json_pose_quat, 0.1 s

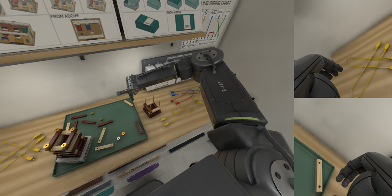R 588 -142 117, -1 0 -100, 99 -15 -1, 22, tips 12 22 104, 20 57 106, 5 56 105, -8 34 56, -18 33 50. L 401 517 205, 0 0 -100, -97 -26 0, 81, tips 13 10 103, 18 -89 104, 3 -90 105, -11 -90 102, -24 -88 86. Base. Head -25 44. Camera 128 -38 563, 65 -30 -70, -42 -91 0
{"right": {"position": [0.588, -0.142, 0.117], "rotation": [0.001, -0.758, -0.652, 0.003], "gripper": 0.022, "thumb": [0.012, 0.022, 0.104], "index": [0.020, 0.057, 0.106], "middle": [0.005, 0.056, 0.105], "ring": [-0.008, 0.034, 0.056], "little": [-0.018, 0.033, 0.050]}, "left": {"position": [0.401, 0.517, 0.205], "rotation": [0.002, -0.793, 0.610, 0.001], "gripper": 0.081, "thumb": [0.013, 0.010, 0.103], "index": [0.018, -0.089, 0.104], "middle": [0.003, -0.090, 0.105], "ring": [-0.011, -0.090, 0.102], "little": [-0.024, -0.088, 0.086]}, "base": [0.000, 0.000, 0.000], "head": [-0.436, 0.766]}

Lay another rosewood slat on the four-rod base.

{"right": {"position": [0.588, -0.141, 0.117], "rotation": [-0.002, -0.758, -0.652, 0.001], "thumb": [0.012, 0.023, 0.104]}, "left": {"position": [0.401, 0.519, 0.204], "rotation": [0.002, -0.793, 0.610, 0.000]}, "base": [0.000, 0.033, 0.000]}
